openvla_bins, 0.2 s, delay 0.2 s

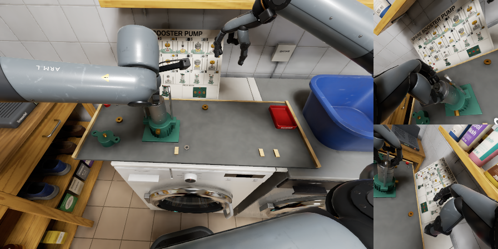R 139 -223 521, 1 62 78, -74 -53 43, 67, tips 16 5 124, 27 88 125, 6 89 125, -13 41 67. L -101 -94 508, 0 62 78, 29 75 -59, 31, tips 17 -23 123, 26 -71 124, 6 -71 124, -13 -41 67. Base. Head -12 52. Camera 545, 0 -62 -78

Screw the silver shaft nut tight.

128 128 128 128 128 128 181 128 128 128 128 128 128 128 128 128 128 128 128 128 128 128 128 128 128 52 128 127 128 128 130 128 128 130 128 128 128 128 128 128 128 128 128
